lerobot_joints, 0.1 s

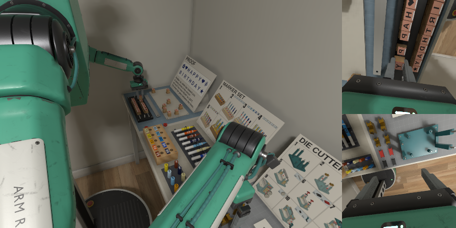R joints -3 60 -6 122 60 -98 31, 405 -423 267, 0 0 -100, 0 -100 0, 110. L joints -12 54 -13 93 52 -70 -77, 381 524 48, -1 -1 -100, -100 -5 1, 19. Torso joints 881. Base. Camera 187 -626 740, 28 76 -59, 94 -34 1
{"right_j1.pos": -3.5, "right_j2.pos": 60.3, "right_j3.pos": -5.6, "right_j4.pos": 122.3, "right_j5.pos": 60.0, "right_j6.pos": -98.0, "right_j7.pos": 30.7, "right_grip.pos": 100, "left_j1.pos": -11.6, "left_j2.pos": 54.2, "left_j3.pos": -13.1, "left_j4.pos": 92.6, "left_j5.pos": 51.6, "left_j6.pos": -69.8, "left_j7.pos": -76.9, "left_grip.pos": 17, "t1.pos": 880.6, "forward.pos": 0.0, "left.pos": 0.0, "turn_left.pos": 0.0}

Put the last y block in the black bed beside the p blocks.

{"right_j1.pos": -3.5, "right_j2.pos": 60.4, "right_j3.pos": -5.5, "right_j4.pos": 122.4, "right_j5.pos": 60.1, "right_j6.pos": -98.1, "right_j7.pos": 30.8, "right_grip.pos": 100, "left_j1.pos": -11.2, "left_j2.pos": 53.4, "left_j3.pos": -13.6, "left_j4.pos": 91.3, "left_j5.pos": 50.9, "left_j6.pos": -69.1, "left_j7.pos": -77.5, "left_grip.pos": 0, "t1.pos": 879.2, "forward.pos": 0.0, "left.pos": 0.0, "turn_left.pos": 0.0}
